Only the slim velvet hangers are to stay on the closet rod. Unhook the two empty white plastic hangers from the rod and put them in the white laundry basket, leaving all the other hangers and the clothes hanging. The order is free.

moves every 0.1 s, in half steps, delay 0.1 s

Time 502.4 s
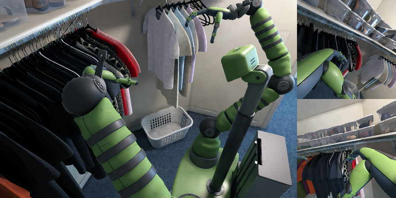C541 R557585458434561455426460554118t515472641i523610644m506610644e649637424 L474585376547553570583498445118t515527641i523390644m506390644e517620269

hold
R500494500 L500494500
R500482500e500482500 L500482500e500482500
R500464500e500464500 L500464500e500464500
R498446500e498446500 L498446500e500446502
R498432500e495436503 L498432500e500438508
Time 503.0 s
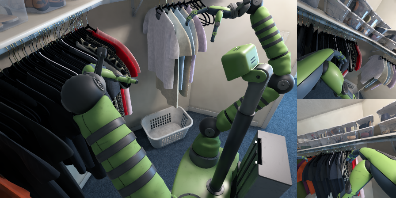C541 R557583458434561455426460554118t515472641i523610644m506610644e648635424 L474583376547553570583498445118t515527641i523390644m506390644e517618270

R498432500e495436503 L498432500e500438506
R500434500e497438503 L500434500e499440504
R500438500e498440500 L500438500e500440502
R500440500e500442500 L500442500e500442500
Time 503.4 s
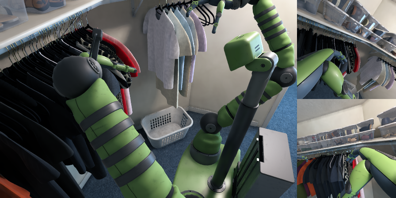C541 R557573458434561455426460554118t515472641i523610644m506610644e648626424 L474573376547553570583498445118t515527641i523390644m506390644e516609271

R500444500e502444500 L500446500e501444498
R498456500e507450496 L500456500e500448490
R498472500e507466496 Le500464490
hold
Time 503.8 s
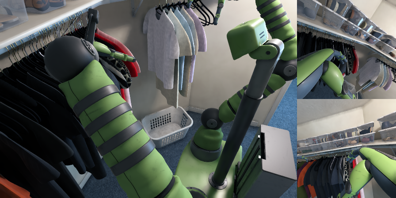C541 R557565458434561455426460554118t515472641i523610644m506610644e648617424 L474564376547553570583498445118t515527641i523390644m506390644e517600270

hold
hold
R500498500
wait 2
R475500500506494500500t500505502i500495500m500494500 L499498494
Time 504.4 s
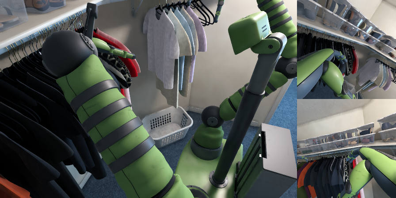C541 R557563458434561455426460554118t515472641i523610644m506610644e649615424 L474563376547553570583498445118t515527641i523390644m506390644e517598269

R449504502512488499500t500511502i500489500m500489500 L497498488
R408506504520478499500t500511502i500488500m500488500 L494498477
R380510507527470499500t500509503i500488500m500488500 L492500467
R360512508531466500500t500510501i500488500m500488500 L489500457
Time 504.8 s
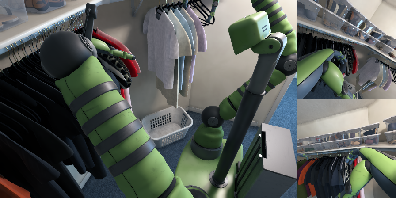C541 R547564459439565455422456544099t515483644i523597644m506598644e645612430 L473562373547553570583499445118t515527641i523390644m506390644e517598268

R351514506533462500500t500509500i500488500m500488500 L490500451
R347516505533462502500t500505498i500488500m500488500 L491500447
R347518505535462501500t500502499i500488500m500488500 L490498445
R347522505536462503500t500502498i500488500m500488500 L491498447
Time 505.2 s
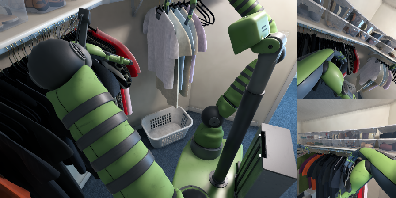C541 R525567460448573456415450519079t515488645i523582644m506582644e632605444 L472562365547553570583499445118t515527641i523390644m506390644e517600264

R348524503536462503500t500508499i500488500m500488500 L492498452
R348528503534462506500t500509501i500488500m500488500 L495500462
R350530503534462506500t500509501i500488500m500488500 L497500472
R352534502535462508500t500511502i500488500m500488500 L499500482
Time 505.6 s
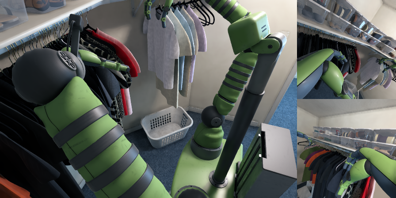C541 R502571461455580460415448492054t515498645i523567644m506567644e614598453 L471562359547553570584498445118t515527641i523390644m506390644e518602262

R354538504535464508500t500512502i500489500m500489500
R356542503533464510500t500512501i500494500m500495500
R358546503533464510500t500511501i500497500m500496500 L502498500
R360548502534462512500t500511500i500499500
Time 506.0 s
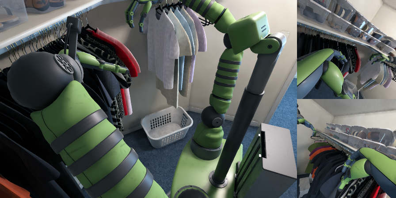C541 R482577461458584465421448469032t515511646i523557644m506558644e598595456 L471563358547553570583498445118t515527641i523390644m506390644e518602261

R363552504534462514500t500512500
R365554503533462515500t500502500i500497499m500499499
R367558503531462517500t500513501i499491497m500496498
R369560504531462517500t500504500i500501500m500501500
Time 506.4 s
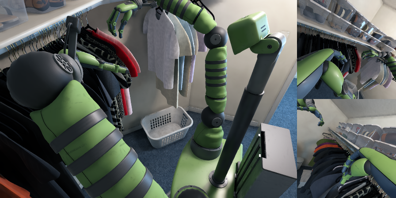C541 R461585462459587472433450445020t515521647i523555644m506556643e575592455 L470562358547553570583498445118t515527641i523390644m506390644e518602262

R371564504531462517500t500510500i499497499m500498499
R375564503531462517500t501517498i499494497m500496498
R381564503529464517500t500498500i500503501m500501501
R400556503525468516500
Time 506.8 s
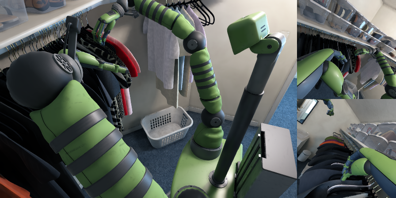C541 R440595463456587478450456425000t516535646i522549641m506552642e552597456 L470562358547553570583498445118t515527641i523390644m506390644e518602262

R420546503520474514500t499490500
R451528500
hold
hold
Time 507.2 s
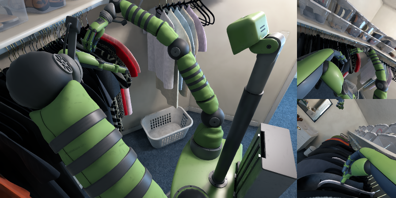C541 R427602463453586481464461415015t515526647i523556644m506556644e534605458 L470562358548553570583498445118t515527641i523390644m506390644e518602262

hold
hold
hold
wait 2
R506496500 L506498499
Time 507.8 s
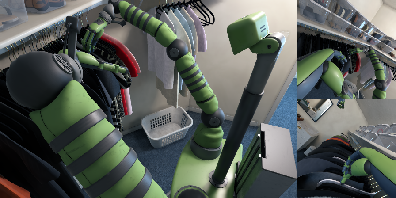C541 R427602463453586481464462415015t515526646i523556644m506556644e533606458 L470562358548553570583498445118t515527641i523390644m506390644e518602262

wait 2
L506498500
hold
R504498499
L504498499
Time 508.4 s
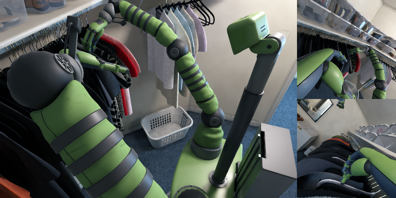C541 R427602463453586481464462415015t515526646i523556644m506556644e533606458 L471562358548553570583498445118t515527641i523390644m506390644e518602261

hold
R499504502
R489516507502500500500
R482528511
R480534509
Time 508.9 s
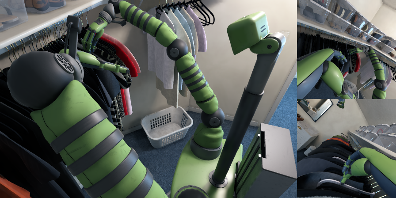C541 R426603464453586481464462415015t515526646i523556644m506556644e532607459 L471562358548553570583498445118t515527641i523390644m506390644e518602261

R484536508
R487536505
R491530506
hold
